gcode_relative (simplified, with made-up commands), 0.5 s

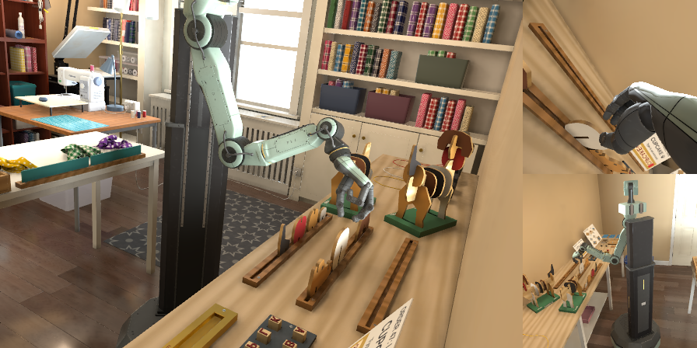R 461 450 169, 32 -24 -92, 60 80 0, 27, tips 19 33 149, 31 79 150, 8 79 150, -13 48 79. Base. Camera 1537 -10 632, -94 16 -31, 13 99 11

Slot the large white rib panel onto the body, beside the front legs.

G91 G1 X2.2 Y-0.4 Z-5.7 A0.0 B0.1 C-0.4 S26.5
